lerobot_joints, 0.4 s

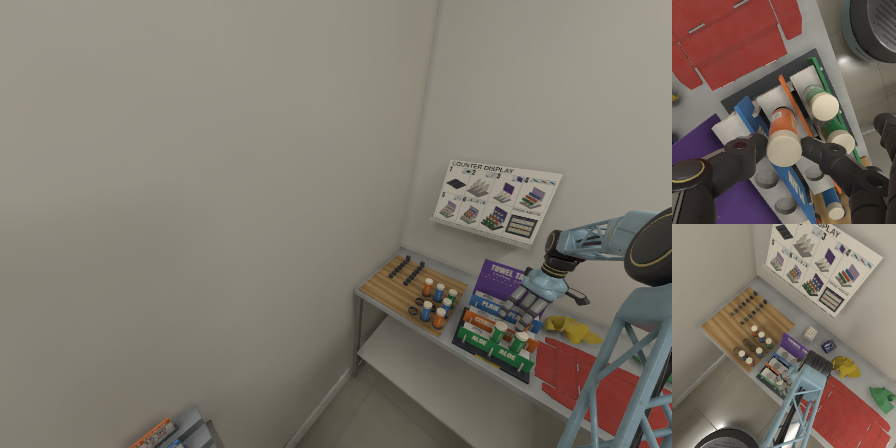R joints 40 36 14 87 -9 60 -143, 690 -373 214, -1 1 -100, -49 87 2, 28, tips 0 -27 176, 30 95 176, 0 25 178, -30 96 176. Torso joints 493. Base. Camera 30 217 854, 88 14 -46, 16 -99 0
{"j1.pos": 40.3, "j2.pos": 35.8, "j3.pos": 14.1, "j4.pos": 86.7, "j5.pos": -9.2, "j6.pos": 59.6, "j7.pos": -143.1, "grip.pos": 19, "thumb_x.pos": 0.0, "thumb_y.pos": -26.9, "thumb_z.pos": 176.0, "index_x.pos": 30.3, "index_y.pos": 94.6, "index_z.pos": 176.3, "middle_x.pos": 0.0, "middle_y.pos": 24.8, "middle_z.pos": 178.4, "ring_x.pos": -30.3, "ring_y.pos": 95.7, "ring_z.pos": 176.2, "t1.pos": 493.4, "forward.pos": 0.0, "left.pos": 0.0, "turn_left.pos": 0.0}

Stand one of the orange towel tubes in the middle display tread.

{"j1.pos": 40.0, "j2.pos": 36.4, "j3.pos": 13.9, "j4.pos": 86.8, "j5.pos": -9.5, "j6.pos": 59.2, "j7.pos": -142.8, "grip.pos": 9, "thumb_x.pos": 0.0, "thumb_y.pos": -16.5, "thumb_z.pos": 173.1, "index_x.pos": 30.3, "index_y.pos": 95.0, "index_z.pos": 176.1, "middle_x.pos": 0.0, "middle_y.pos": 8.7, "middle_z.pos": 173.3, "ring_x.pos": -30.3, "ring_y.pos": 95.6, "ring_z.pos": 176.3, "t1.pos": 493.4, "forward.pos": 0.0, "left.pos": 0.0, "turn_left.pos": 0.0}
